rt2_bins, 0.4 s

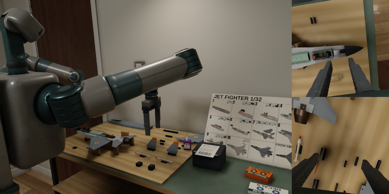R 613 -162 899, 0 0 -100, 99 11 0, 106. L 514 275 927, 0 0 -100, 1 100 0, 40. Base. Camera -350 -816 1315, 80 57 -20, 57 -82 -6

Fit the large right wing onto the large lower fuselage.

0 182 76 112 127 128 216 44 128 128 128 128 128 128 175 128 128 128
